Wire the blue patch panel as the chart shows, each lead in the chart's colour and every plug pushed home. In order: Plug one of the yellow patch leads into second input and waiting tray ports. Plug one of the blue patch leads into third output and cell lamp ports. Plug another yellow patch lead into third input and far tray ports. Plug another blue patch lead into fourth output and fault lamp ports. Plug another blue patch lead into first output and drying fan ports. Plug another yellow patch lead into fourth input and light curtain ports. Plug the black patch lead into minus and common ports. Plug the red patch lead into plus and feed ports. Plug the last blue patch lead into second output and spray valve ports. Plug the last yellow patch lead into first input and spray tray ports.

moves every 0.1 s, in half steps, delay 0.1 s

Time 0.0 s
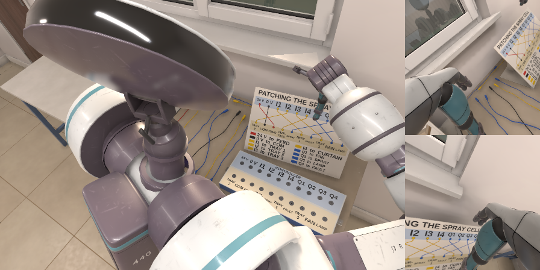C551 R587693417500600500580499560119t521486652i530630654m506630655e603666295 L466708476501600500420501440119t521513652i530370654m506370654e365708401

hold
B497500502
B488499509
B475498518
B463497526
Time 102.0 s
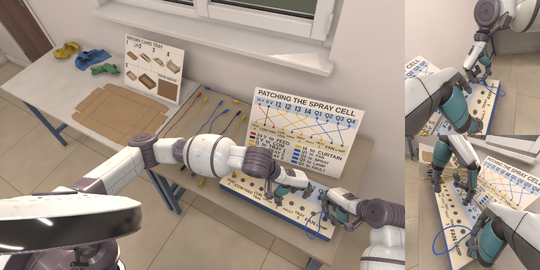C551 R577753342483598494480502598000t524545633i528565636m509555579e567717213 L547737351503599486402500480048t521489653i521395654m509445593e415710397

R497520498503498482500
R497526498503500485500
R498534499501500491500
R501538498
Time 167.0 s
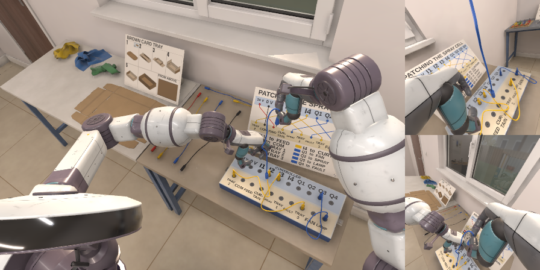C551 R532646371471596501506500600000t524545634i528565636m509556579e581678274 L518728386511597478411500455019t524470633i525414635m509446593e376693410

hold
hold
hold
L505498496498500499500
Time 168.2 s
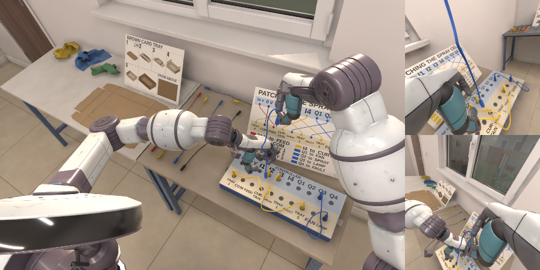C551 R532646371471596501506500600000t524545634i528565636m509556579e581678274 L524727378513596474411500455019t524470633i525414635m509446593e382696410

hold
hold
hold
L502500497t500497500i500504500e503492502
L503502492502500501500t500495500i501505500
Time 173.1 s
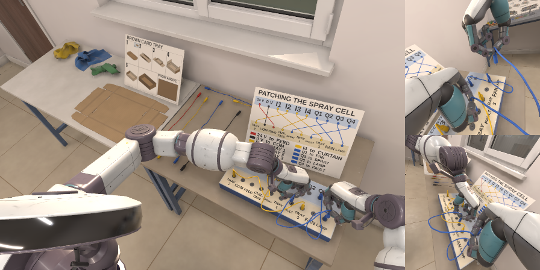C551 R572731334481598494480502598000t524545634i528565636m509556579e571707206 L551748358502598480402498479000t524455634i528435636m509444579e414703401

R498530499
R500514500
R500504500
hold
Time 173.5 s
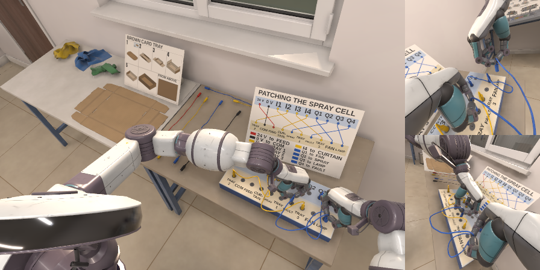C551 R572737334481598494480502598000t524545634i528565636m509556579e570709205 L551748358502598480402498479000t524455634i528435636m509444579e414703401

hold
hold
hold
hold
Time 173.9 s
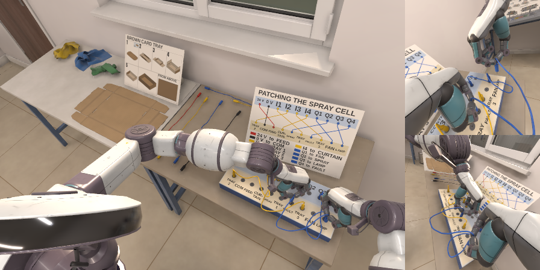C551 R572737334481598494480502598000t524545634i528565636m509556579e570708205 L551748358502598480402498479000t524455634i528435636m509444579e414703401

hold
hold
hold
hold
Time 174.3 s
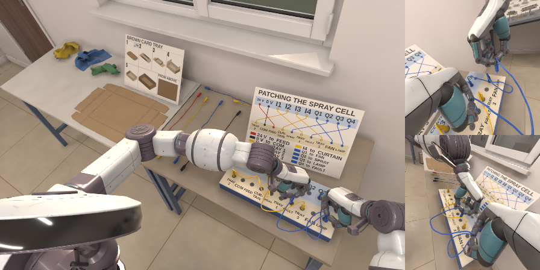C551 R572737334481598494480502598000t524545634i528565636m509556579e570708205 L551748358502598480402498479000t524455634i528435636m509444579e414703401

hold
hold
hold
hold
L506506499
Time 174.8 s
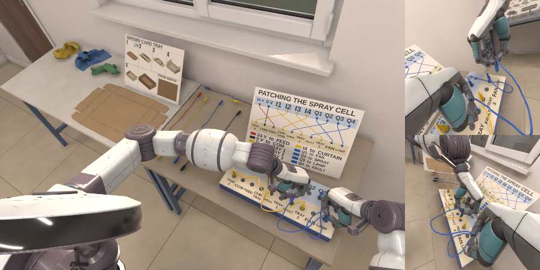C551 R572737334481598494480502598000t524545634i528565636m509556579e570708205 L551748358502598480402498479000t524455634i528435636m509444579e414703401

L508512499
R500500500 L506514499500502500500
L502512501e499500502
Re504494498 L500512500e496502502
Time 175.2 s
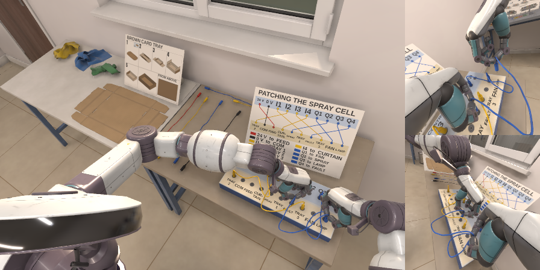C551 R572737334481598494480502598000t524545634i528565636m509556579e570708205 L552750358502598480402498480000t524455634i528435636m509444579e415704400

L497514500500498497500e491508499
L494514501500500490500
L492516501499500487500
L493514502500500490500
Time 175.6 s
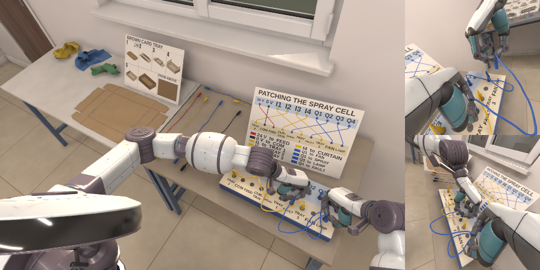C551 R572736334481598494480502598000t524545634i528565636m509556579e570707205 L551752358506598480402502480000t524455634i528434636m509444579e413705400

L497510500499500494500
hold
hold
hold
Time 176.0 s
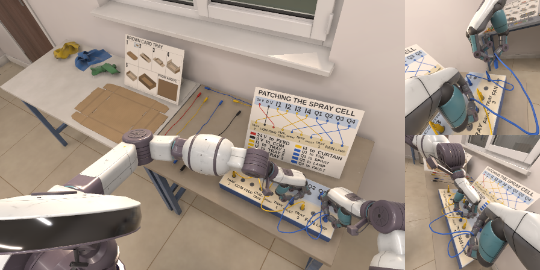C551 R572736334481598494480502598000t524545634i528565636m509556579e570708205 L551753358510597480402506480000t524455634i528434636m509444579e410708400

hold
L500510497510500503500
L501514496519498504500
L501520496524498505500
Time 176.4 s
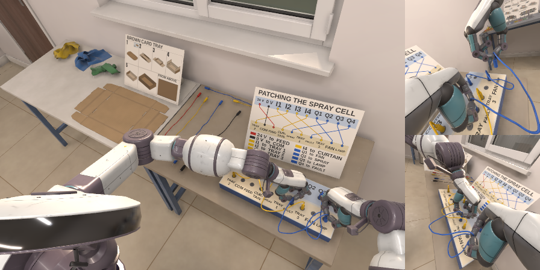C551 R572736334481598494480502598000t524545634i528565636m509556579e570708205 L551753358509599486402506479000t524455633i528434636m509444579e411707400

L501528496521498505500
L500534497512500504500
L499538502
L498532503
